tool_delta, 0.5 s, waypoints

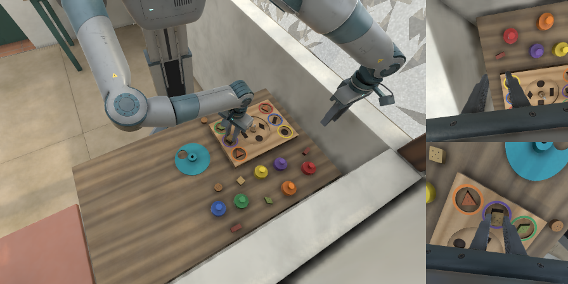R 101 745 458, 0 100 1, -75 -1 66, 26. L 446 592 441, 0 100 0, -88 0 -47, 38. Base. Camera 804, 3 87 50, 100 -3 0

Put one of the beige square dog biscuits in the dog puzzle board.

R502499512501500500498 L500500500500500500500 B500500500
